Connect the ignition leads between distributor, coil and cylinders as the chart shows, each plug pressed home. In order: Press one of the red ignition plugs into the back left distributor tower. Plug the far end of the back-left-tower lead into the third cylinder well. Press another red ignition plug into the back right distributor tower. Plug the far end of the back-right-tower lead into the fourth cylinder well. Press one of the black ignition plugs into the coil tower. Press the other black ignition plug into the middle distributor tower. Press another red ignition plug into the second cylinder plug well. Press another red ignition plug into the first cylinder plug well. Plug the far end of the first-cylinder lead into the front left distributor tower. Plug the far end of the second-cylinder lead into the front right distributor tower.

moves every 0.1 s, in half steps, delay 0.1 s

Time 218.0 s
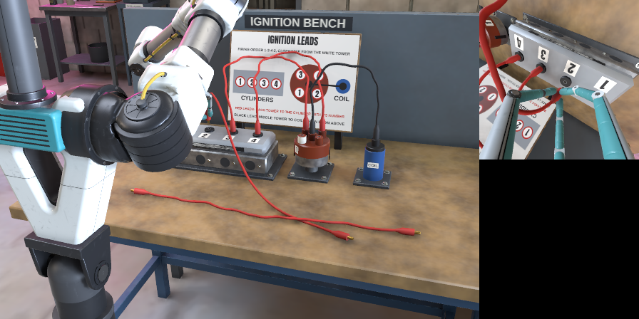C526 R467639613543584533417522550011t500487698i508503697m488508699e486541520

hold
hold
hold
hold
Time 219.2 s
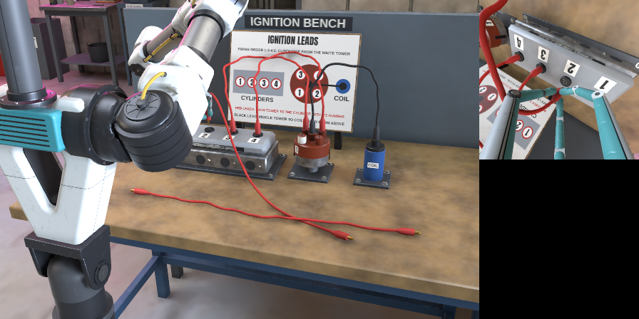C526 R467639613543584533417522551010t500487698i507502697m489509699e486541520

hold
hold
hold
hold
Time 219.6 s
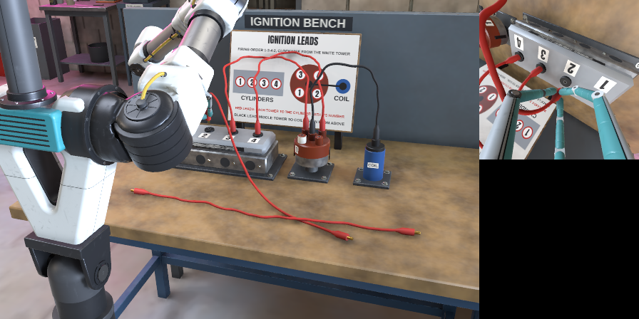C526 R467639613543584533417522550010t500487698i507502697m489509698e486541520

hold
hold
hold
hold
hold
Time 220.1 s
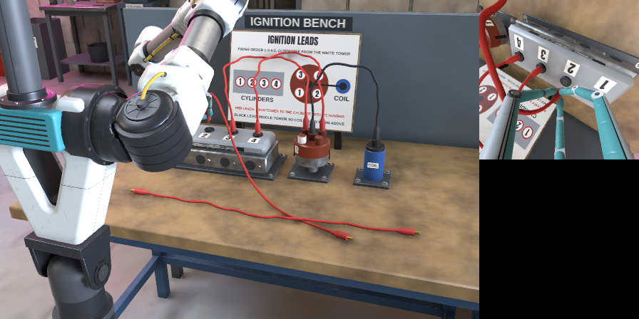C526 R467639613543584533417522550010t500487698i507502697m489509698e486541520

R499500498496496501500
R499502498493490501500
R502504499488486502500
R502506499486484502500
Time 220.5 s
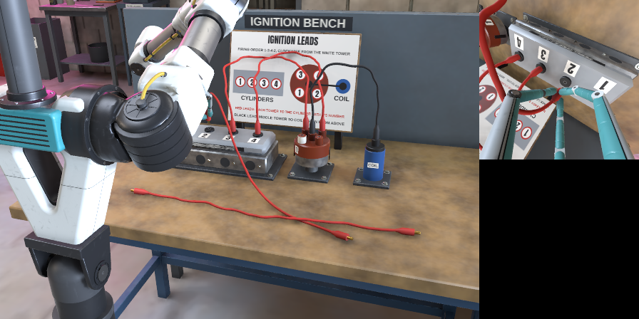C526 R467639613542585533416523549010t500487698i507502697m489509698e486541520

R503506497486484502500
R503506497486486502500
R502504499488488502500
R500502497490490501500
